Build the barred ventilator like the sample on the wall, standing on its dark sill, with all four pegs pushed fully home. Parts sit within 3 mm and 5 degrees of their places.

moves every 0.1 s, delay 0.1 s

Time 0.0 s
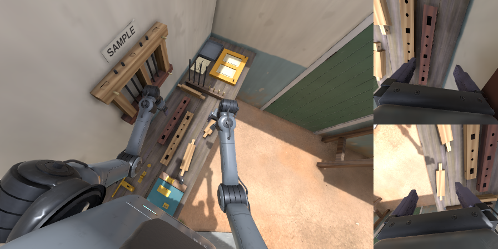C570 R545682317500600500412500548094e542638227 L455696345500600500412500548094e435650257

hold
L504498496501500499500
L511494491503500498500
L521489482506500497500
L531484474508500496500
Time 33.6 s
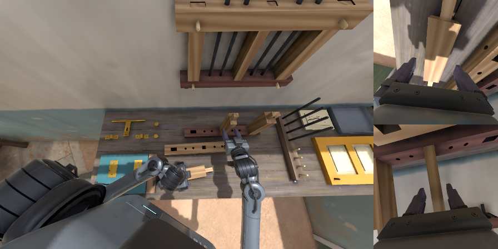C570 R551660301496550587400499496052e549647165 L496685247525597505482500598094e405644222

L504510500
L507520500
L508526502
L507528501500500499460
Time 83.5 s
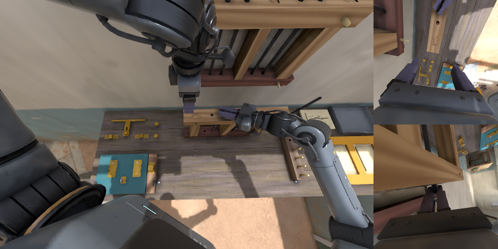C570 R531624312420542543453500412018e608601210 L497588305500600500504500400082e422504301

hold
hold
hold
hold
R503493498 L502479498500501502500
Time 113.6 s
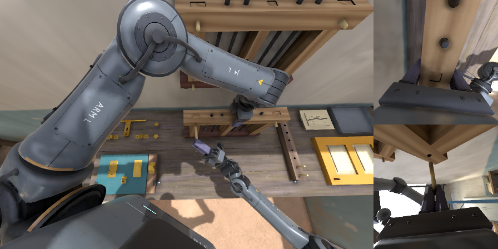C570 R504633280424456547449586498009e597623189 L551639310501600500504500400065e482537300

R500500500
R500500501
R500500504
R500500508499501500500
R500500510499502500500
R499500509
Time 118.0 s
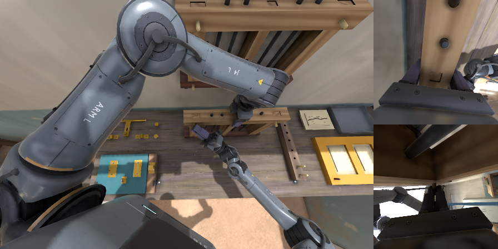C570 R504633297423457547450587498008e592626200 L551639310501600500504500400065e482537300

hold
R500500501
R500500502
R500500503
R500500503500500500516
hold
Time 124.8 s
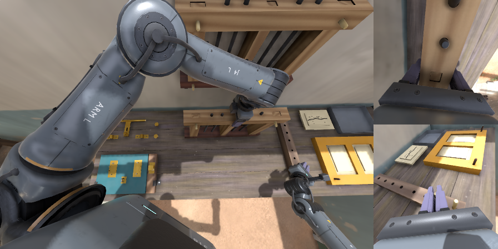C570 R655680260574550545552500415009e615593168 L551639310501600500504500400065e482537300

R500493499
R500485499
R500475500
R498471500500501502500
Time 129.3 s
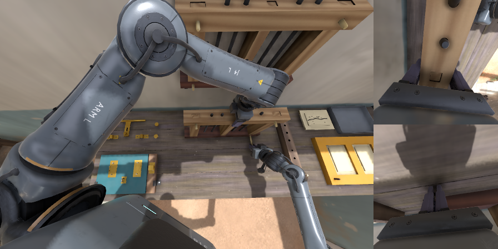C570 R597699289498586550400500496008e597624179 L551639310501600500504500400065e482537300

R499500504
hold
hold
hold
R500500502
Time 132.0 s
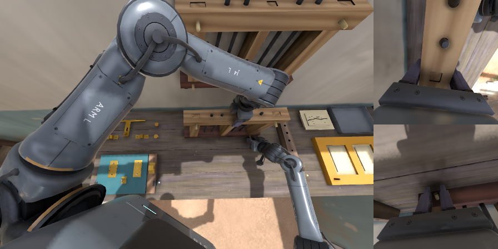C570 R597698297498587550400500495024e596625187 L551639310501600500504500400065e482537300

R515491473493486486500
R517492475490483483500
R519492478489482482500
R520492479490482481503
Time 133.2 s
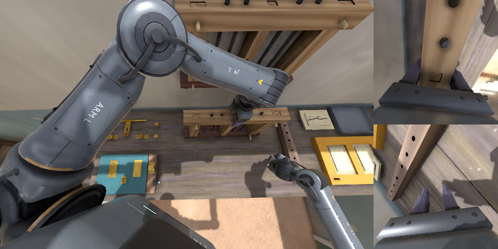C570 R621686266542587526456545422034e611605175 L551639310501600500504500400065e482537300

R519490480490482481500
R519490480490482482500
R519489481490481482500
R519489481490481481500
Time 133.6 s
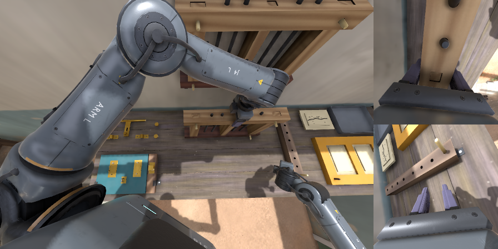C570 R629681257558576528492539408034e614596167 L551639310501600500504500400065e482537300

R518489481490481481500
R518489481490481481500
R519488482491481481500
R518488482491482481500
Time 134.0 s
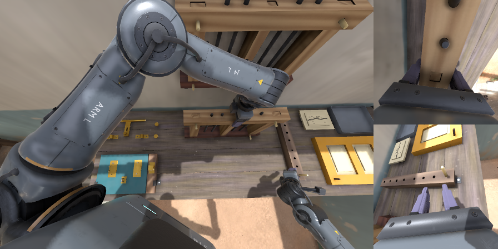C570 R637677248569563535528521406034e615586160 L551639310501600500504500400065e482537300

R515490485492486484500
R510493491495490488500
R506496496498494494500
R502499499499498498500
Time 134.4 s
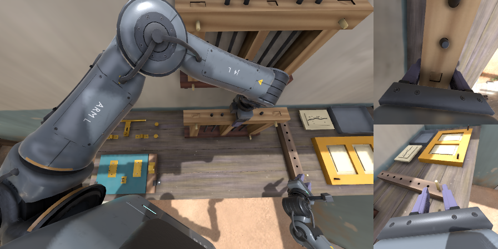C570 R644673242574551544551502414034e615584156 L551639310501600500504500400065e482537300

hold
R499500501
R501501501
R508505505
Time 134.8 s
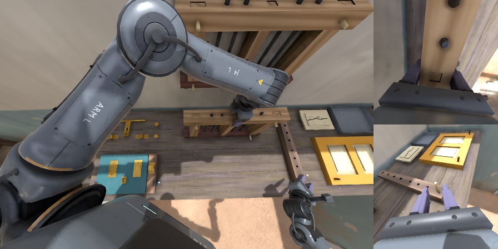C570 R644672242574550545552500415034e615584156 L551639310501600500504500400065e482537300

R515510510
R519513513
R520514513500500501466
R516511510
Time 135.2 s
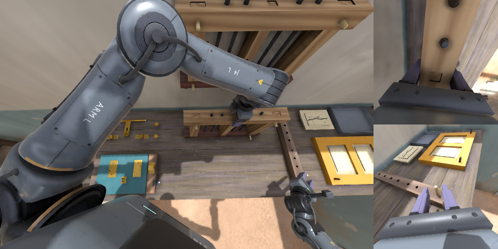C570 R650676246574550545552500415034e615586159 L551639310501600500504500400065e482537300

R511507506
R505504502
R501501501
hold
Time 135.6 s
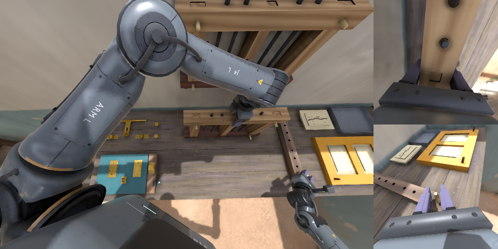C570 R655680249574551545552500415017e615589161 L551639310501600500504500400065e482537300

hold
hold
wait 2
R500492500
R500484500
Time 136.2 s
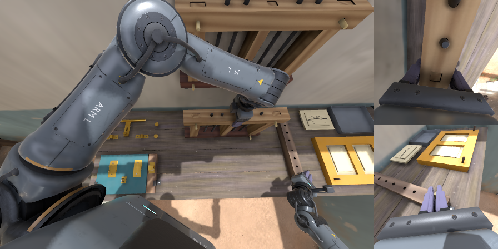C570 R655680249574551545552500415009e615589161 L551639310501600500504500400065e482537300

R499475500
R495471501502501501500
R483478503505503506500
R469490506507505511500
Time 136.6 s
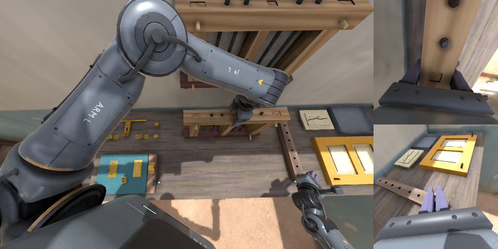C570 R654670249573551545552502414009e615583157 L551639310501600500504500400065e482537300

R454503509511508516500
R444512511514510520500
R439515512515511521500e501512512
R438516512515511521500
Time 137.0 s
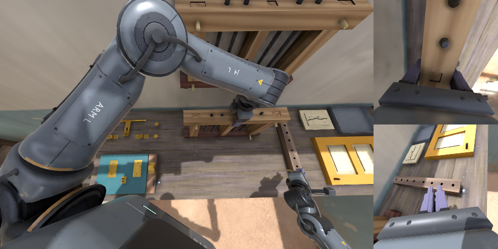C570 R635670253566560546538526412009e615583157 L551639310501600500504500400065e482537300

R438515512514511521500
R438515511513512522500
R440515511512513522500
R441515511511514522500
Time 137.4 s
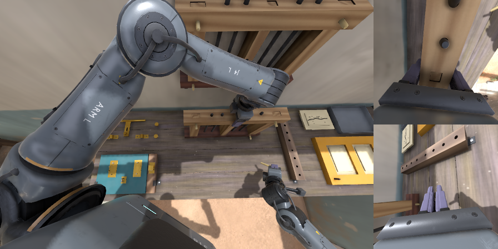C570 R608676258553569550509553416009e615591163 L551639310501600500504500400065e482537300

R440514511510514522500
R441514511509515522500
R442514510508515522500
R442514510508515522500
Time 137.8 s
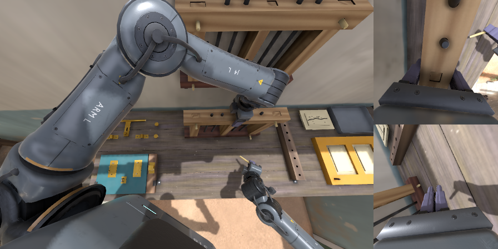C570 R581682263540577551471563427009e610605169 L551639310501600500504500400065e482537300

R442513511508516522500
R442513511506517522500e474534513
R443513510504517522500e470535511
R444513510504517521500e464536506
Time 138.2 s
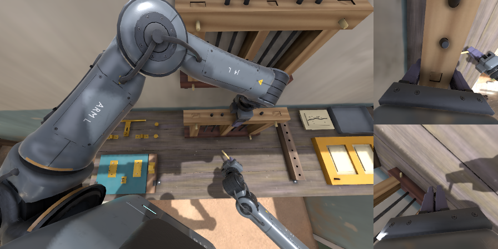C570 R555688267525582551435554446009e600620174 L551639310501600500504500400065e482537300

R444513509503518521500e459536503
R444512509502518522500e456532503
R445512510502518521500e455529502
R446512510501518520500e454525502
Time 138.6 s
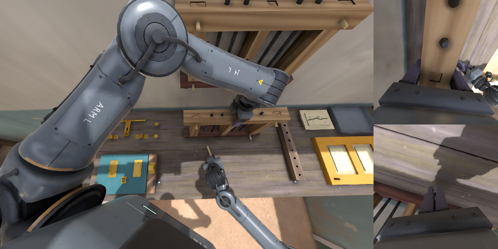C570 R531694272511586550409529470009e582636176 L551639310500600500504500400065e482537300

R453510510501515518500
R464507511502512514500
R477504511501507509500
R489502512500503505500
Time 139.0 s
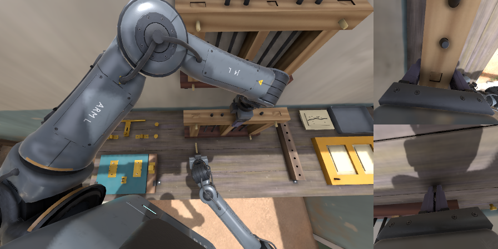C570 R510699276500587550400504493009e564645177 L551639310500600500504500400065e482537300

R497501509500501502500
R499500506
R500499504
hold
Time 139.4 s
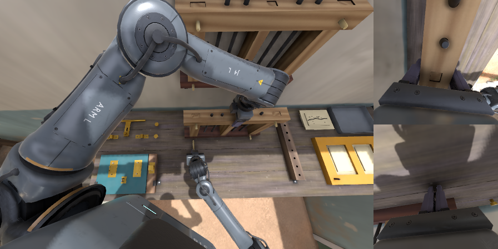C570 R507699280497586550400499496009e559646178 L551639310500600500504500400065e482537300

hold
hold
R500500504501501500500
R500501508502501500500
R500501510
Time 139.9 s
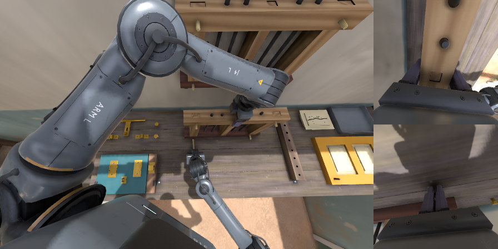C570 R507699282498586551400499497009e558646179 L551639310500600500504500400065e482537300

R500500509
R500500508
R499500507
R500500506
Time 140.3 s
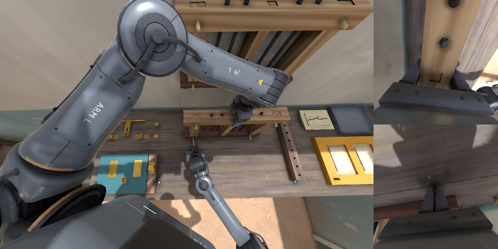C570 R507699286498585552400499497009e557647181 L551639310500600500504500400065e482537300

R500500504
R500500502
hold
hold
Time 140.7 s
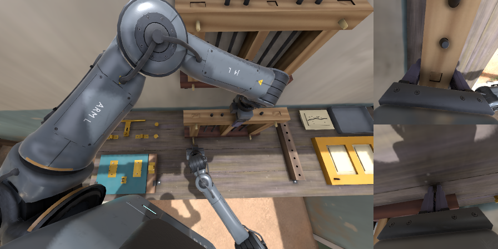C570 R507699287498585552400499497009e556647182 L551639310500600500504500400065e482537300

hold
R500500501
R500500504
R500500508
R499500511
R500500513
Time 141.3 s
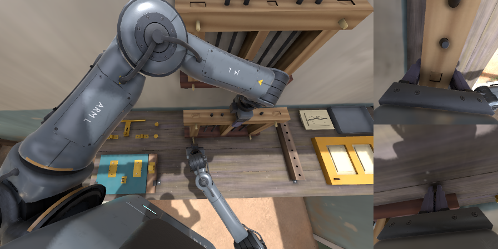C570 R507699289498585552400499497009e554647184 L551639310500600500504500400065e482537300

R500500514
R500500514
R500500512
R500500508
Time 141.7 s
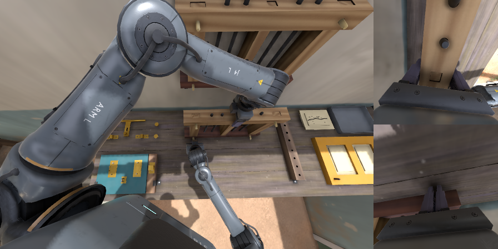C570 R507699295498585552400499497009e551648188 L551639310500600500504500400065e482537300

R500500505500500499515
R500500503
hold
hold
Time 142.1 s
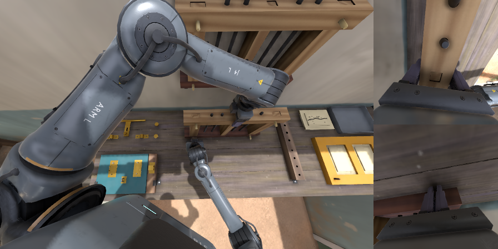C570 R507699298498586552400500497009e550648190 L551639310500600500504500400065e482537300

hold
hold
hold
hold
R500497491
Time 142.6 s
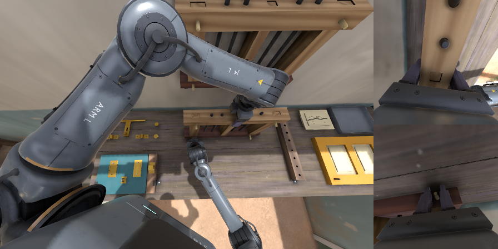C570 R507699298498586552400500497024e550648190 L551639310500600500504500400065e482537300

R500494482 L499500500500500500519
R501488470
R501481463501500500540 L500500500500500500524
R501476460500500500540
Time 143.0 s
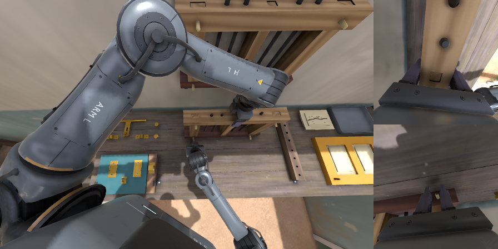C570 R507695288498585552400500497024e555647185 L551639310500600500504500400070e482537300

R502475465499500500540
R501484481500500500540
R500495495500500500540 L500498501
R499500500500501500540 L499490500
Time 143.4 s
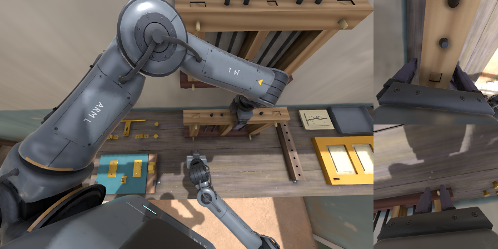C570 R507687276498585552400500496024e567644181 L551639310501600500504500400089e482537300

R499500500500500500540 L499479500
R501500501500500500540 L501468500
R501500501500500500540 L500460500
R500500500500500500535 L499452500
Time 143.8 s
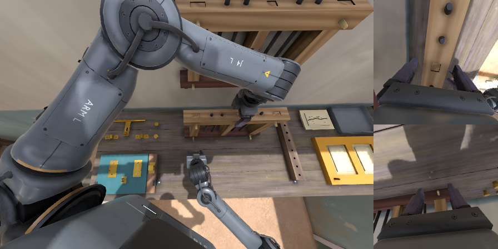C570 R507687276498585552400500497064e567644181 L551628310501600500504500400089e480532299

L500447500500500501506
L500449500
L501456500
L500475500
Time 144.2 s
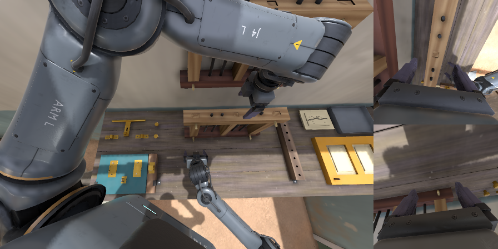C570 R507687276498585552400500497094e567644181 L551606310500600500504500400094e477520294

L500492500
hold
hold
hold
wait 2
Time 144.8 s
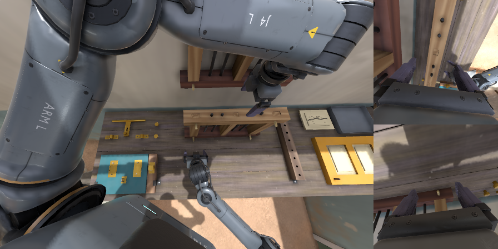C570 R507687276498585552400500497094e567644181 L551602310500600500504500400094e477517291

hold
R500500501
hold
hold
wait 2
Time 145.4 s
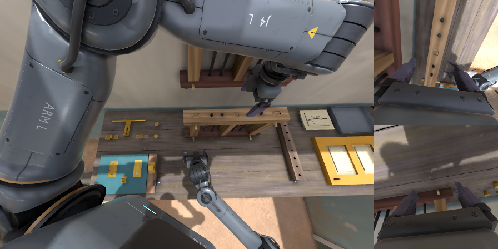C570 R507687277498585552400500497094e567644181 L551602310500600500504500400094e477517291

hold
hold
hold
hold
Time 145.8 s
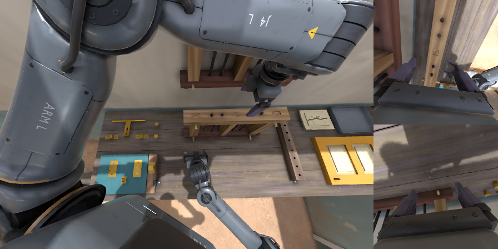C570 R507687277498585552400500497094e567644181 L551602310500600500504500400094e477517291

hold
hold
hold
hold
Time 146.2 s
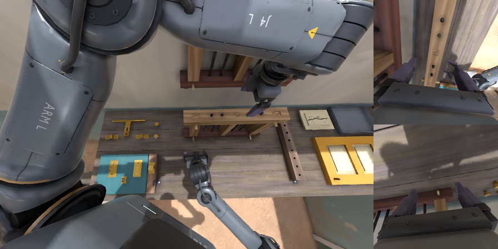C570 R507687277498585552400500497094e567644181 L551602310500600500504500400094e477517291

done
